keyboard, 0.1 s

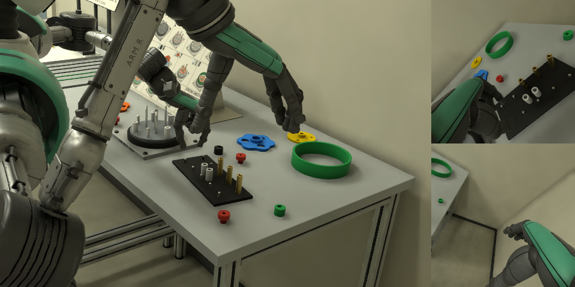R 51 255 636, 0 100 0, 95 0 32, 96, tips 15 -12 123, 21 106 124, 4 106 125, -13 107 122, -28 104 102. L -21 543 1194, 1 100 -1, -93 0 -36, 15, tips 15 -26 125, 15 -69 126, 6 -43 74, -10 -40 66, -21 -39 60. Base. Camera 1469, 3 41 91, 100 -7 0

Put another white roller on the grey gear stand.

L> d10 f1 s9 q4 x1
